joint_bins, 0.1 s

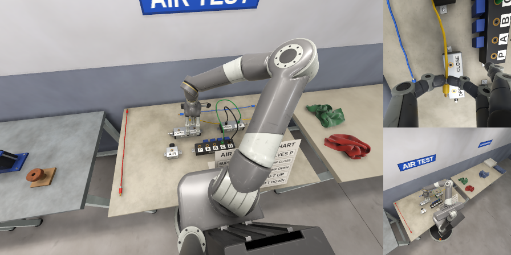R joints 43 48 63 118 -76 64 -131, 522 47 125, 0 -5 -100, -98 20 -1, 1, tips 0 -15 158, 30 94 176, 0 9 160, -30 95 176. Torso joints 843. Base. Camera 8 143 849, 54 -9 -84, -16 -99 0

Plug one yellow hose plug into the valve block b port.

122 121 125 130 126 138 127 0 128 129 127 128 128 128 128 126 126 128 128 128 128 128 128 128
